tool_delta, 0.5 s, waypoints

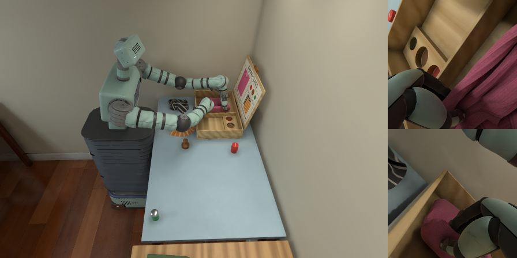R 94 993 1239, 3 96 29, 6 -29 95, 3, tips 13 34 103, 18 48 104, 4 50 105. L 236 992 1246, 20 91 36, -15 -33 93, 3, tips 14 -34 103, 17 -50 105, 4 -50 105. Base. Camera 1042, 1 70 72, 100 -2 0

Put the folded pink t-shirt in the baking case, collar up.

R499490502500501499497t502511496i499492497m500497498 L502488500500500500497t500490496i500509497m500503498 B500500500
